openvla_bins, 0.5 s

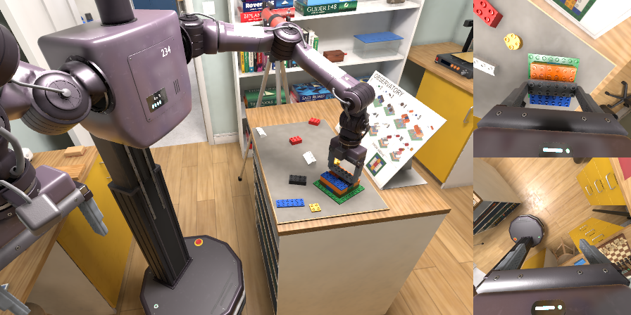R -228 137 355, 7 78 62, -44 58 -68, 110. L 372 49 953, 8 78 62, 54 49 -69, 95. Base. Camera 1557, -8 -78 -62

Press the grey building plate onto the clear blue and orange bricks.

128 128 128 128 128 128 255 129 133 130 129 129 130 188 128 128 128
